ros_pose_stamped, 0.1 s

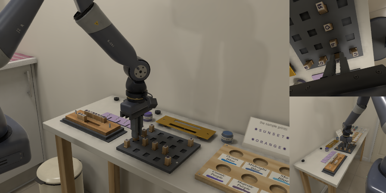R 475 -191 43, 0 0 -100, -99 -13 0, 13. Camera -95 -801 493, 66 66 -36, 71 -70 1
pose: {position: {x: 0.4751, y: -0.1914, z: 0.0427}, orientation: {x: -0.753, y: 0.658, z: -0.002, w: 0.000}}
gripper: {position: 0.0125}

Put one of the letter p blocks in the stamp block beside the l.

pose: {position: {x: 0.4724, y: -0.1787, z: 0.0730}, orientation: {x: -0.753, y: 0.658, z: -0.002, w: 0.001}}
gripper: {position: 0.0065}
